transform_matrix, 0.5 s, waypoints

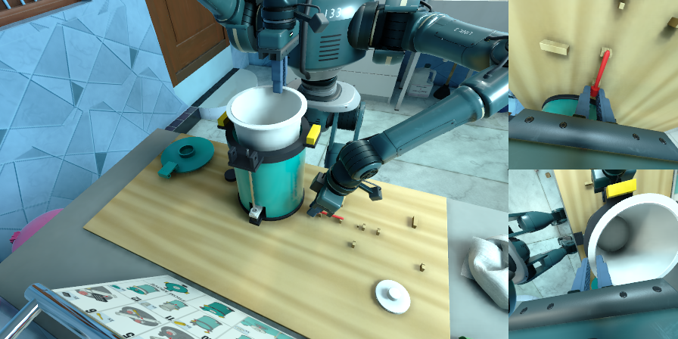R 354 7 298, 7 0 -100, 100 0 7, 13. L 456 133 29, -1 -38 -93, 100 -2 0, 12. Base. Camera 874 213 583, -62 -36 -70, -42 90 -9
right matrix: -0.004 0.998 0.066 0.354 1.000 0.003 0.003 0.007 0.003 0.066 -0.998 0.298; gripper: 0.013
left matrix: 0.015 1.000 -0.007 0.456 0.926 -0.017 -0.376 0.133 -0.376 0.000 -0.927 0.029; gripper: 0.012
base: 0.000 0.000 0.000

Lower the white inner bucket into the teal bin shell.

right matrix: -0.003 0.998 0.069 0.354 1.000 0.003 0.002 0.007 0.002 0.069 -0.998 0.278; gripper: 0.000
left matrix: 0.015 1.000 -0.006 0.456 0.926 -0.017 -0.376 0.133 -0.376 0.000 -0.927 0.029; gripper: 0.000
